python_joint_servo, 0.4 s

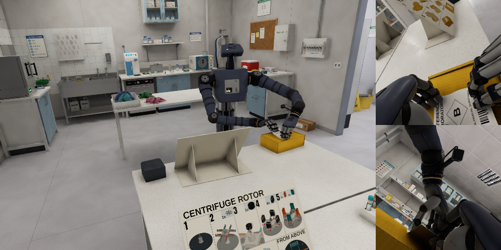R joints 39 -2 -85 77 -65 -61 99, 543 201 108, 84 29 -46, 42 19 88, 0, tips 15 40 123, 21 51 125, 4 51 125, -13 47 120, -27 48 110. L joints 60 45 -61 76 92 -59 -32, 617 228 95, -5 -6 -100, -61 79 -2, 38, tips 15 -20 125, 21 -74 125, 4 -73 125, -13 -74 122, -27 -76 109. Torso joints 725. Base. Camera 2010 -553 726, -94 8 -34, 10 99 -5
right.servo_j([0.676, -0.043, -1.489, 1.350, -1.134, -1.060, 1.730])
right.gripper.move(0.000)
right.move_thumb(0.015, 0.040, 0.123)
right.move_index(0.021, 0.051, 0.125)
right.move_middle(0.004, 0.051, 0.125)
right.move_ring(-0.013, 0.047, 0.120)
right.move_little(-0.027, 0.048, 0.110)
left.servo_j([1.043, 0.787, -1.070, 1.318, 1.599, -1.033, -0.565])
left.gripper.move(0.038)
left.move_thumb(0.015, -0.020, 0.125)
left.move_index(0.021, -0.074, 0.125)
left.move_middle(0.004, -0.073, 0.125)
left.move_ring(-0.013, -0.074, 0.122)
left.move_little(-0.027, -0.076, 0.109)
torso.move(0.725)
base.move(0.000, 0.000, 0.000)

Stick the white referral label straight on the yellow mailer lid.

right.servo_j([0.681, -0.046, -1.481, 1.355, -1.123, -1.055, 1.717])
right.move_thumb(0.015, 0.038, 0.124)
right.move_index(0.021, 0.053, 0.125)
right.move_middle(0.004, 0.052, 0.125)
right.move_ring(-0.013, 0.049, 0.120)
right.move_little(-0.027, 0.050, 0.110)
left.servo_j([1.034, 0.781, -1.073, 1.302, 1.604, -1.030, -0.580])
left.gripper.move(0.032)
left.move_thumb(0.015, -0.025, 0.123)
left.move_index(0.021, -0.071, 0.125)
left.move_middle(0.004, -0.072, 0.125)
